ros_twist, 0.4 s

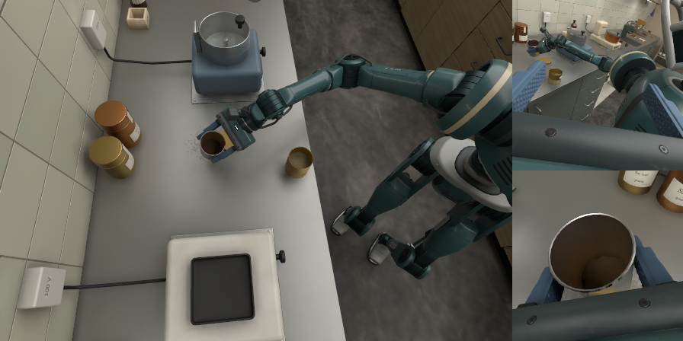R 482 -668 85, 76 -38 -53, -26 -92 30, 66. L 317 116 427, -23 -97 -7, -97 22 8, 110. Camera 697 -363 771, -33 -22 -92, -64 77 5

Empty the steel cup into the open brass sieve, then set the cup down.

right_twist: {linear: {x: -0.148, y: 0.126, z: 0.022}, angular: {x: -0.37, y: 0.22, z: 0.51}}
right_gripper: {position: 0.056}
left_twist: {linear: {x: 0.000, y: 0.000, z: 0.000}, angular: {x: 0.00, y: 0.00, z: 0.00}}
left_gripper: {position: 0.110}
